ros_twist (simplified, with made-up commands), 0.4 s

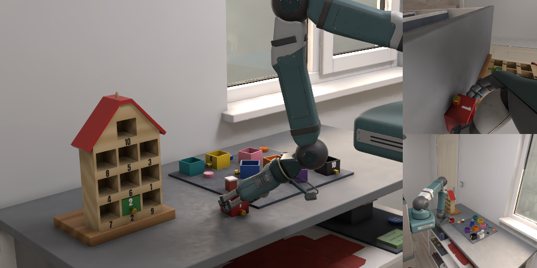R 440 251 31, 76 -12 -64, 13 99 -3, 60, tips 15 9 124, 21 84 125, 4 84 126. Base. Camera -755 1270 638, 77 -58 -26, -61 -79 -3

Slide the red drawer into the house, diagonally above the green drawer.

twist: {linear: {x: 0.000, y: 0.000, z: -0.009}, angular: {x: 0.00, y: 0.00, z: 0.00}}
gripper: {position: 0.045}
thumb: {thumb_x: 0.000, thumb_y: 0.007, thumb_z: 0.000}
index: {index_x: 0.000, index_y: -0.012, index_z: 0.000}
middle: {middle_x: 0.000, middle_y: -0.018, middle_z: 0.000}
cmd_vel: {linear: {x: 0.000, y: 0.000}, angular: {z: 0.000}}
